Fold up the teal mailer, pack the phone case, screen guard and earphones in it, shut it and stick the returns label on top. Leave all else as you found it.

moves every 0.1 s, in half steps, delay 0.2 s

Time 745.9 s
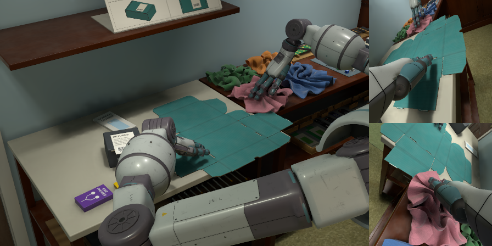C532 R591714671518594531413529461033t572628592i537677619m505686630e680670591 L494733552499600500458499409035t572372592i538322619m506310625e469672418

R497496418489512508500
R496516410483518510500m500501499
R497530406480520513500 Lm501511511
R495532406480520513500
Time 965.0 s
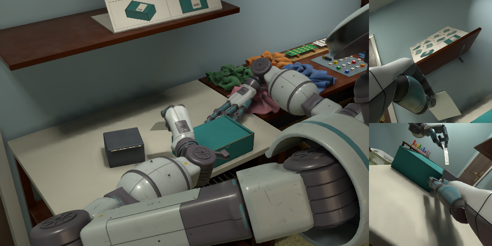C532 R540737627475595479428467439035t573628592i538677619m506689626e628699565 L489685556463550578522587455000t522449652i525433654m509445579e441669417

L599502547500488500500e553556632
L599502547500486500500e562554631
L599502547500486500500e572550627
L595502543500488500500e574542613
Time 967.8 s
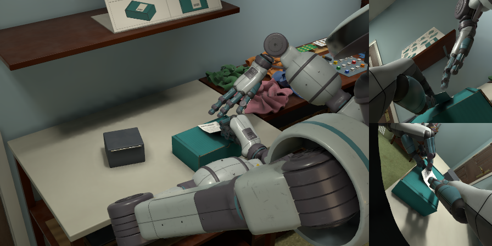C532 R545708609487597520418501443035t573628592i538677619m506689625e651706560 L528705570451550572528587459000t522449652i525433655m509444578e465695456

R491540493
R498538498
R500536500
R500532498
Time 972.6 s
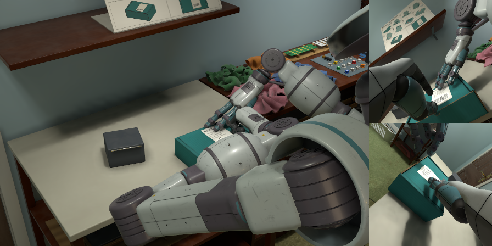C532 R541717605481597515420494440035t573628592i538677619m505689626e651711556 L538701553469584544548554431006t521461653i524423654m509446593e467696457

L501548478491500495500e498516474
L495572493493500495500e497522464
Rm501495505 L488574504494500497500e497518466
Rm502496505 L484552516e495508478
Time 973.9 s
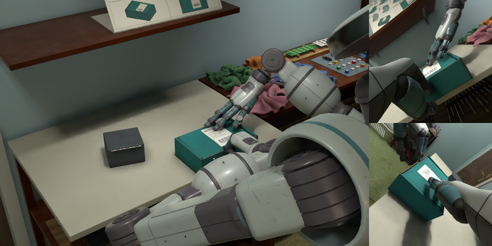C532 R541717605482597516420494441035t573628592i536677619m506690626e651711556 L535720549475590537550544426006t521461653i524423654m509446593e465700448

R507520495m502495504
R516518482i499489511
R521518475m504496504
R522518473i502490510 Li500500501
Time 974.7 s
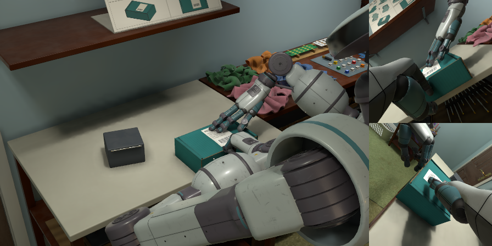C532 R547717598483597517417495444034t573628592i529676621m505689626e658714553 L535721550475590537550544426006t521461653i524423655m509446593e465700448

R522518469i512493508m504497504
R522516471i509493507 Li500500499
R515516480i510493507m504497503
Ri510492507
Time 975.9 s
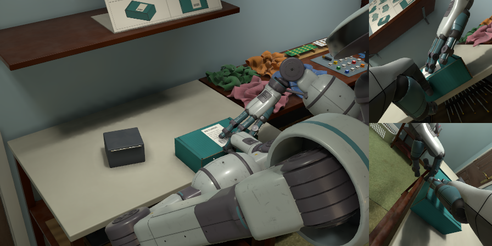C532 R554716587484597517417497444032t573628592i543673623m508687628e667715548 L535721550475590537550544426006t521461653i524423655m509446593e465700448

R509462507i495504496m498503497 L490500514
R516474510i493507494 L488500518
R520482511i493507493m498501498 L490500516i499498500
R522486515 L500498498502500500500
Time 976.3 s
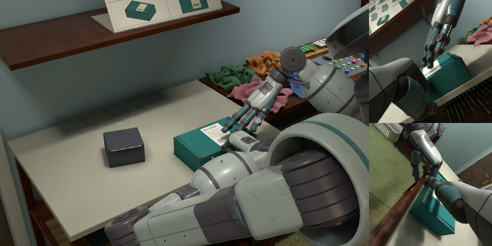C532 R556708588487597519418501442033t573628592i541674623m507689627e667711553 L534721552475590536550544426006t521461653i524423655m509446593e465700448

R525486519 L509494479504502501500t500502500i499496500e495498493
R527484519 L508480471i500498500
R527484517 L496464474t500502500
R527484517e510494503 L485440480496500499500t500504500i500498500e482474500
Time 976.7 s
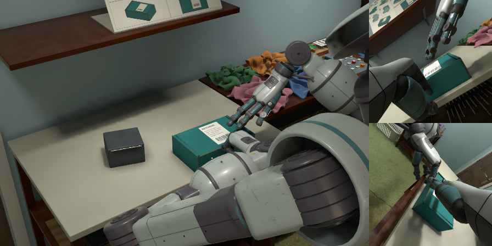C532 R561704591487597520418501442035t573628592i538677620m506689626e670709554 L534719549475589538549546426009t521463653i523420655m509446593e464699447

R527484519 L472420484491500495500t500502500i500499500e474458504
R527486519 L456420486489500493500t500505500i499496500e467452492
R527486517 L443432486489500493500t500501500i499499500e461452477
R527484517 L430444488491500493500t500504500i499496500e458450461
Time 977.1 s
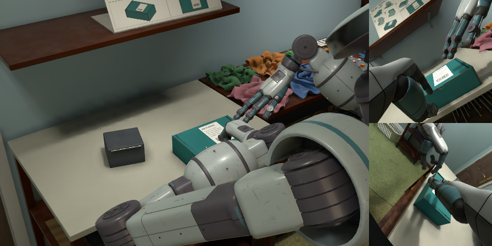C532 R567701595487597519418501442035t573628592i538677619m506689626e673707555 L528704545477591534550541424013t521466653i523419655m509446593e458691446

R527484517 L418452489491498493500t500501500i500499500e454448448
R525484517 L415456487489500491500t500504500i499496500e458448441
R525486519 L416456489489500493500t501501500i500499500e460448441
R527484519 L414458490489500493500t501504500i500496499e464448440
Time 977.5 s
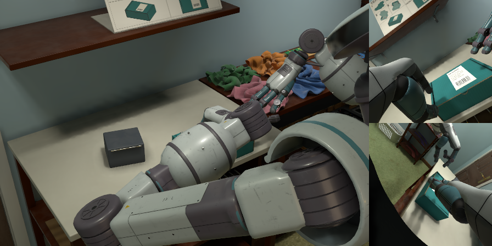C532 R573698599487597519418501442035t573628592i538677619m506689626e676704556 L512693542482595527552532421017t521469653i523416655m509446593e449681436

R525486517 L420460489491500493500t500506500i499494499e472454445
R516490510 L451474493495500495500t500507500i499493500e485474466
Le494490489
hold
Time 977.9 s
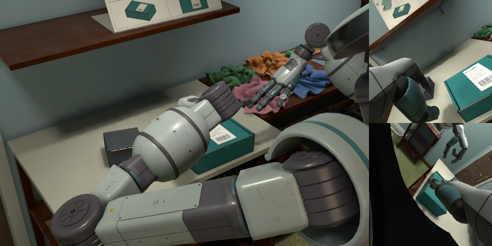C532 R578695602487597519418501442035t573628592i538677619m506689626e678702557 L497685540487597521553525419026t521474653i522410654m509446593e443671425

Li500499500
L500500500
hold
L500500498
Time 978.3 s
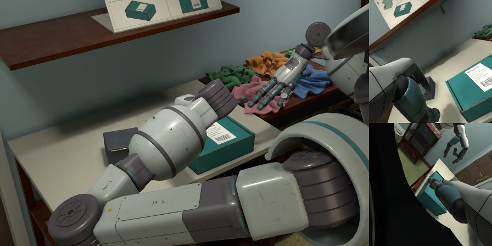C532 R578695602487597519418501442035t573628592i538677619m506689626e678702557 L497685540487597521553525419029t521477653i522407655m509446593e443671425

hold
hold
hold
hold
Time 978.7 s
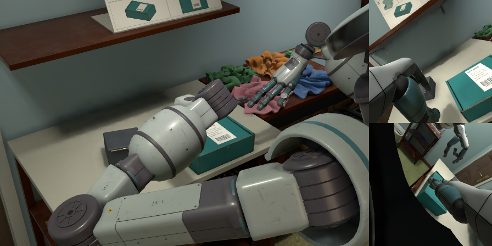C532 R578695602488597519418501442035t573628592i538677619m506689626e678702557 L497685540487597521553525419030t521477653i522407655m509446593e443671425

hold
hold
hold
hold
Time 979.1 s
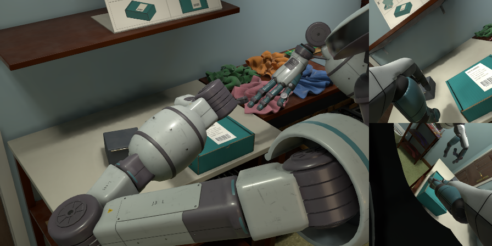C532 R578695602488597519418501442035t573628592i538677619m506689626e678702557 L497685540487597521553525419030t521477653i522407655m509446593e443671425

hold
hold
hold
hold
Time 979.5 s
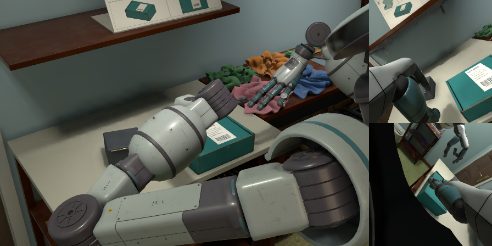C532 R578695602488597519418501442035t573628592i538677619m506689626e678702557 L497685540487597521554525419030t521477653i522407655m509446593e443671425

done
